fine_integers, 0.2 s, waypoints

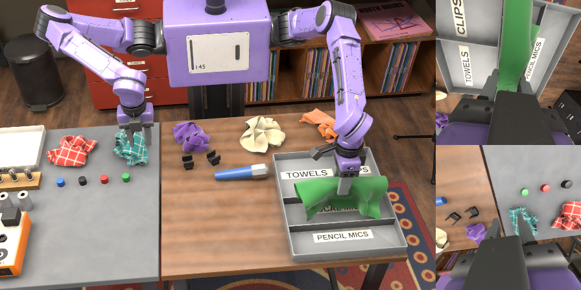R 421 -249 133, 0 0 -100, 1 -100 0, 39. L 619 287 119, 5 0 -100, 100 -3 5, 43. Base. Camera 1461 -80 1177, -69 4 -72, 8 100 -2
42051,-24905,13261,-31409,-152,-76,3899,61926,28714,11859,22335,21597,582,4265,0,0,0

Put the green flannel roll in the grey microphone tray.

42026,-24919,13263,-31407,-152,-78,3899,61972,28911,11786,21954,21978,604,4018,13,0,-1
